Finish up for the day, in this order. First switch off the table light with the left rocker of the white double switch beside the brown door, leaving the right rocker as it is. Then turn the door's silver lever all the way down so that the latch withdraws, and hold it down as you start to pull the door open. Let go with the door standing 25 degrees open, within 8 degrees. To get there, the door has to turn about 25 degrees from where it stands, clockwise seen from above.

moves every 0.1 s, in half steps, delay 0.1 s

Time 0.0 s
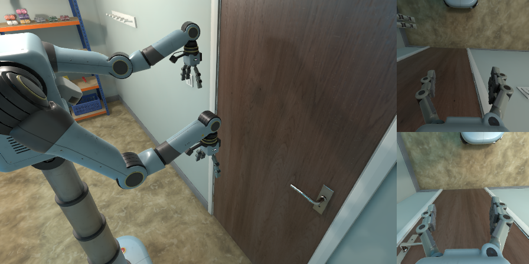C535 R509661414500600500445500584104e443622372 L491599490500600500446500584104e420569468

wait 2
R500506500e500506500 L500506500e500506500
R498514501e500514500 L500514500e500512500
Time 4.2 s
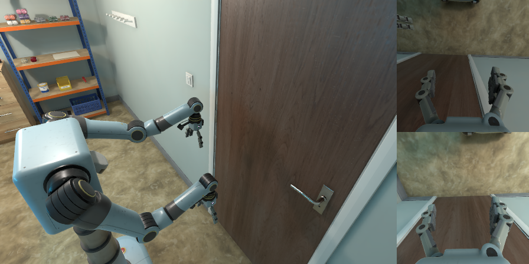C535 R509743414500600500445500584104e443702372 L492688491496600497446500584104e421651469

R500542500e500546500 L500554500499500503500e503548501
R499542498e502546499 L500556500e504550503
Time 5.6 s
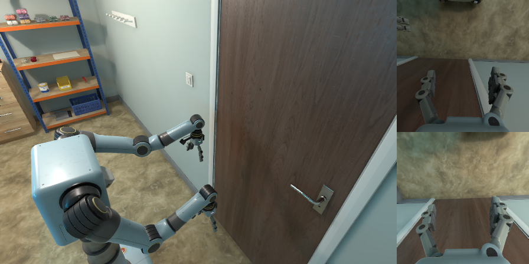C535 R509761414501600500445500584104e444725372 L492713491493600495446500584104e423676470

R510490498504506498471 L501496517503500496460
R522478494509512496500 L503490539504500494460
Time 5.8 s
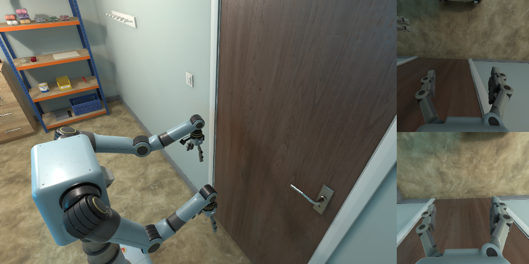C535 R509761414500600500446500584104e444725372 L492713491493600495446500584104e423676470

R542456491517522494500 L503482573507500486460
R558440488524532491500 L503474600510500480460
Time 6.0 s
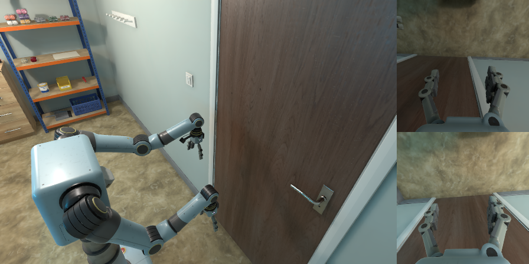C535 R512758413502600504450498587090e445725371 L493711496496600496446501584088e423675472

R570426485530538488500 L499464617515500475460
R572422484533540489500 L497458621517500475460
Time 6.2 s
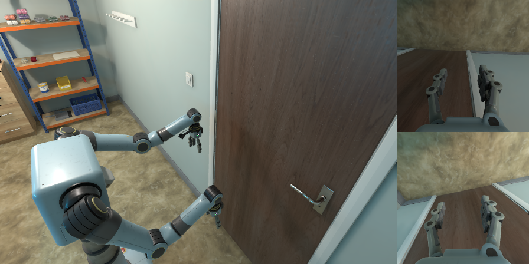C535 R519751412507599513461491592075e450723366 L493708507504600501446502584060e421676477

R574420483533540489500 L492454621519500475460
R576420482531540490500 L489452622519500475462
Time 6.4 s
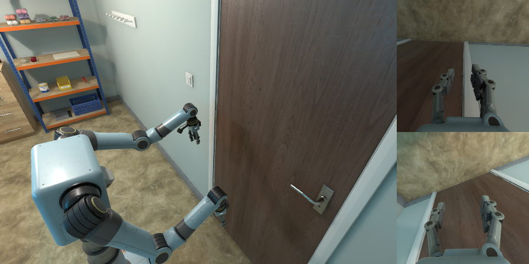C535 R526743410513596523475481595075e455721360 L493704520513599506446502584031e419676482

R576420482530540488500 L485448619522502476500
R576420482532540487500 L480444618525504477500
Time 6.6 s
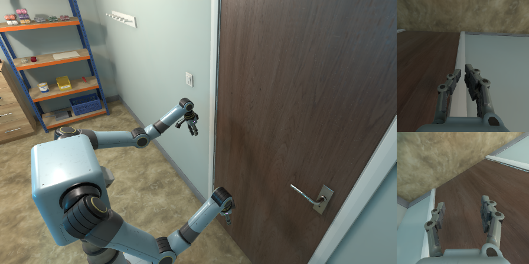C535 R534734408521593531487471595075e461718354 L492699533521597513446500584002e416676488

R574420483532540487500 L475438613526504479500
R575420481532540487500 L471436608526502481500
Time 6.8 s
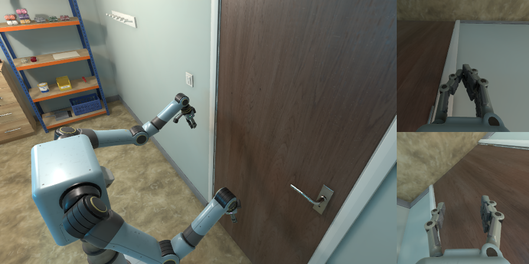C535 R542726406530588537500461592075e465715349 L490693545529593521447497585000e414675493

R575418481532540487500 L468432606529502482500
R575420481530540488500 L464428603529504482500
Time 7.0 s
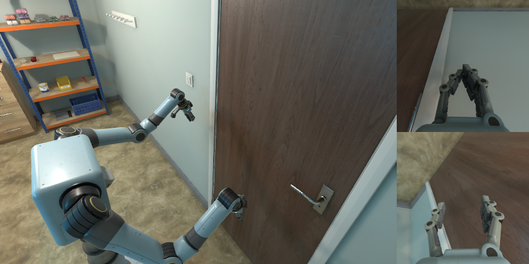C535 R550718405539582542511451586075e468712345 L487686556536589529448493585000e410675499

R575418481530540488500 L461422600532504483500
R577420480532540487500 L457420597533504485500
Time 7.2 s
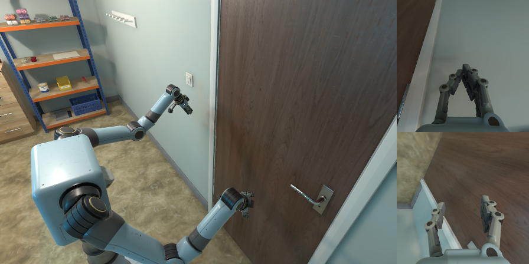C535 R557709403548576544521441578075e471709342 L483679567542583537449487585000e407674503

R576420478532542487500 L454416590535506486500
R576420478530542488500 L452410586536506488500
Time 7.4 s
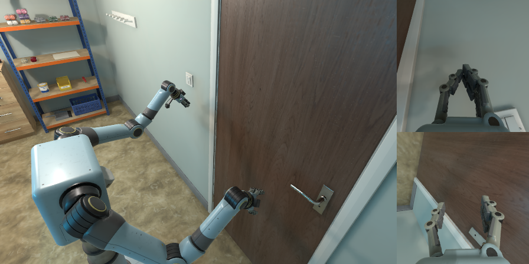C535 R565701400557568545529432567075e474705341 L479671577546576546449480584000e403674508

R574418479530540488500 L449408581539506489500
R573420481529540486500 L451406574540506490500
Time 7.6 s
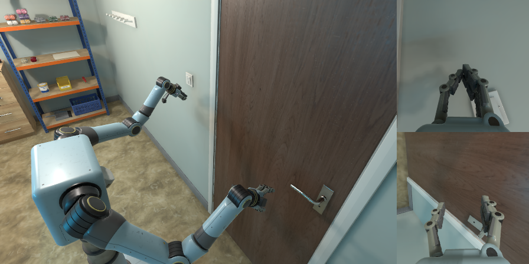C535 R573692398566561543535424555075e476702341 L474661586551567554450471582000e400673512

R566428480527538487500 L455412561538508491500
R557438485524532489500 L464418550536508492500
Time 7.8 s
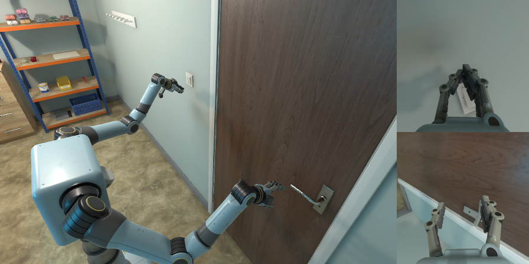C535 R581684396574554539538417541075e479699343 L469651593554557562451462578000e396672515

R541456488516524492500 L476442533529506495500
R525472493511516495500 L488462517519504498500
